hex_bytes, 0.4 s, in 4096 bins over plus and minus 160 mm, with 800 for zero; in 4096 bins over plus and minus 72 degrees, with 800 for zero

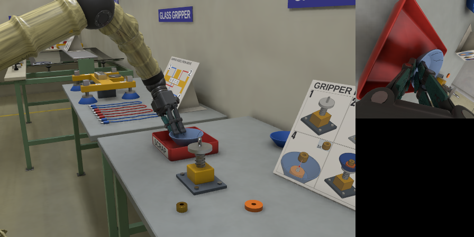R -15 396 1255, 38 79 -49, 47 -62 -63, 9. Camera 458, -1 27 96, 100 3 0

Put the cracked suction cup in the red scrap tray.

7F974F8DE8007FB7FEFFC
